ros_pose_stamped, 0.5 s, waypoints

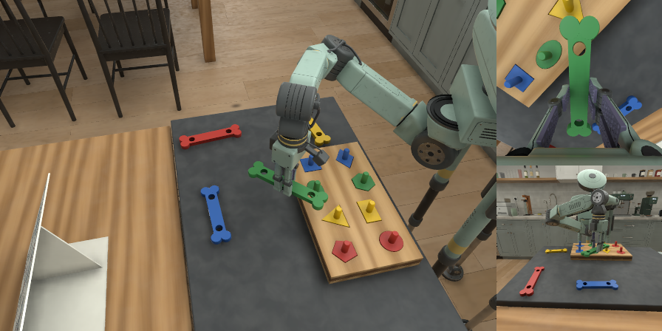R 596 209 107, 1 0 -100, 35 94 0, 30. Base. Camera 555 789 822, 15 -64 -75, -98 -22 -1
pose: {position: {x: 0.5963, y: 0.2086, z: 0.1074}, orientation: {x: 0.179, y: 0.984, z: 0.001, w: 0.003}}
gripper: {position: 0.0303}
base: {forward: 0.0000, left: 0.0000, turn_left: 0.000}

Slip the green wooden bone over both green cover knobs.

pose: {position: {x: 0.5024, y: 0.1603, z: 0.1073}, orientation: {x: -0.102, y: 0.995, z: -0.001, w: 0.000}}
gripper: {position: 0.0209}
base: {forward: -0.0001, left: -0.0001, turn_left: 0.000}
